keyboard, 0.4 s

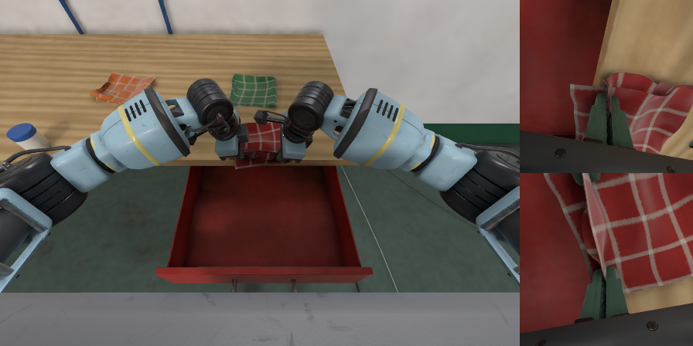R 59 460 383, -18 96 22, 2 -22 97, 3. L -56 459 390, 19 96 22, -2 -22 97, 3. Base. Head 0 55. Camera 1276, 0 82 57, 100 0 0

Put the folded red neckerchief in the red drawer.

R> s13 i10 e1 x3 L> a1 s14 i11 q1 x3
